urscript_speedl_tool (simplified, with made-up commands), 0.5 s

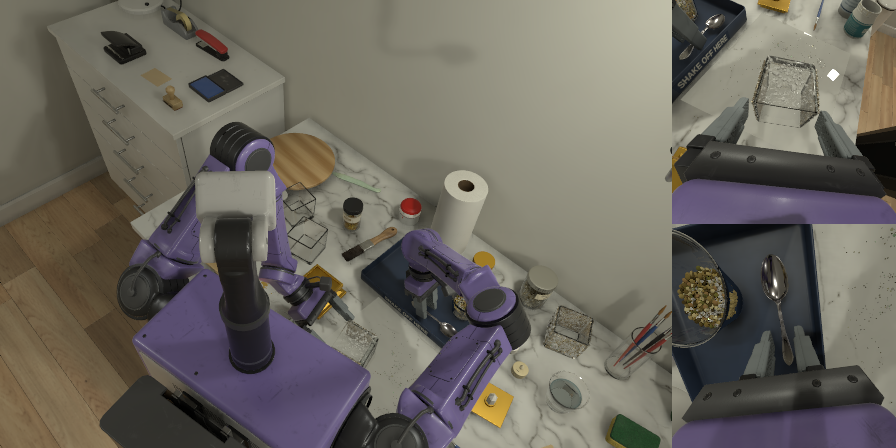R 287 1168 697, 20 96 -21, -71 -1 -70, 30. L 57 1124 598, 66 64 -39, -50 0 -86, 94. Base. Camera 1954, 4 77 64, 100 -5 0

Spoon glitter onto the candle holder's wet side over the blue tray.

right: speedl(in_tool([-0.001, 0.000, 0.008, 0.00, 0.00, 0.00]), a=5)
right: rq_move(175)
left: speedl(in_tool([0.000, -0.001, 0.017, 0.00, 0.00, 0.00]), a=5)
left: rq_move(0)
set_base([0.000, 0.000, 0.000])
